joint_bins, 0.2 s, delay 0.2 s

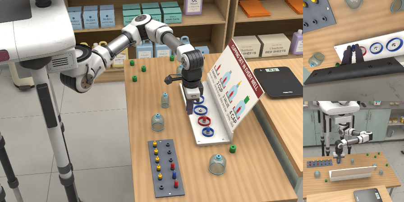R joints -32 102 81 115 75 92 109, 627 -200 104, 0 -1 -100, 22 98 -1, 12. Torso joints 539. Base. Camera 163 -1193 991, 24 76 -61, 95 -31 -2

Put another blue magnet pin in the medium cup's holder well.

121 123 133 115 135 128 149 0 128 128 128 128
